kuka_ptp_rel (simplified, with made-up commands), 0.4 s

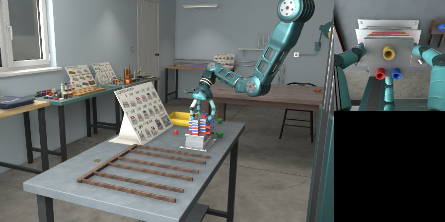R joints 38 20 89 41 -104 101, 448 -197 943, 2 -2 -100, -61 -80 0, 83, tips 0 -56 152, 46 27 152, -34 20 152. Torso joints 799. Base. Camera 233 1327 1316, 24 -94 -22, -97 -25 1

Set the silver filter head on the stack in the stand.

PTP_REL {A1 0.11, A2 -0.22, A3 -0.83, A4 -0.15, A5 0.72, A6 -0.79}
GRIP(67.7)
SET_thumb({thumb_x 0.0, thumb_y -1.0, thumb_z 1.0})
SET_middle({middle_x 1.0, middle_y 0.0, middle_z 0.0})
